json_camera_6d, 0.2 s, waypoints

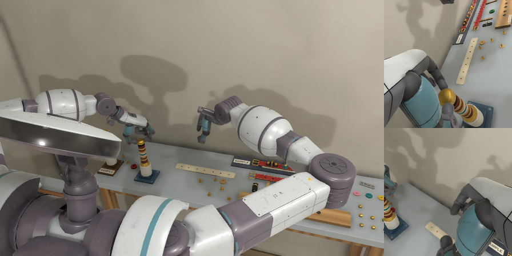R 29 32 1434, -37 77 52, -4 -57 82, 29, tips 24 24 133, 25 93 135, 9 54 93. L -231 64 1540, 7 83 56, -92 27 -28, 16, tips 24 -33 133, 26 -82 135, 9 -56 78. Camera 1934, -7 -82 -57
{"right": {"position": [0.029, 0.032, 1.434], "rotation": [-0.930, -0.281, -0.238, -0.037, -0.572, 0.820], "gripper": 0.029, "thumb": [0.024, 0.024, 0.133], "index": [0.025, 0.093, 0.135], "middle": [0.009, 0.054, 0.093]}, "left": {"position": [-0.231, 0.064, 1.540], "rotation": [0.384, 0.495, -0.779, -0.921, 0.266, -0.285], "gripper": 0.016, "thumb": [0.024, -0.033, 0.133], "index": [0.026, -0.082, 0.135], "middle": [0.009, -0.056, 0.078]}}

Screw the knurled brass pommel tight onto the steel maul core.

{"right": {"position": [0.029, 0.031, 1.434], "rotation": [-0.930, -0.281, -0.238, -0.037, -0.572, 0.819], "gripper": 0.029, "thumb": [0.024, 0.024, 0.134], "index": [0.025, 0.093, 0.135], "middle": [0.009, 0.054, 0.092]}, "left": {"position": [-0.230, 0.066, 1.541], "rotation": [0.128, 0.547, -0.827, -0.990, 0.126, -0.070], "gripper": 0.001, "thumb": [0.024, -0.040, 0.131], "index": [0.028, -0.073, 0.132], "middle": [0.009, -0.056, 0.078]}}
